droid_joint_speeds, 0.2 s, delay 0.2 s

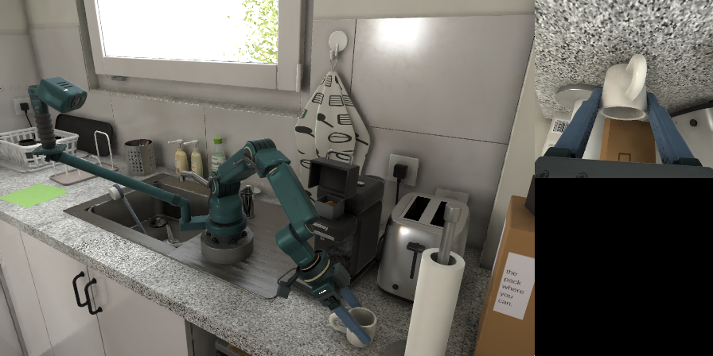R joints -20 50 77 53 36 -87, 385 227 37, 25 59 -77, -92 39 0, 55. Camera 908 -76 569, -91 19 -36, 21 98 0

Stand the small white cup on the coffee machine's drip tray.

[-0.01, -0.10, 0.01, -0.10, 0.05, 0.13, 0.42]
